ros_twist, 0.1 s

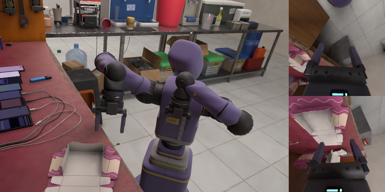R 438 -203 950, 33 8 -94, -34 94 -4, 68. L 277 -7 915, 0 0 -100, 0 100 0, 68. Camera 993 -4 1400, -86 -16 -48, -25 96 12

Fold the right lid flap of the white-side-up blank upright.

right_twist: {linear: {x: -0.003, y: 0.001, z: 0.008}, angular: {x: 0.00, y: 0.00, z: 0.00}}
right_gripper: {position: 0.068}
left_twist: {linear: {x: 0.000, y: 0.000, z: 0.000}, angular: {x: 0.00, y: 0.00, z: 0.00}}
left_gripper: {position: 0.068}
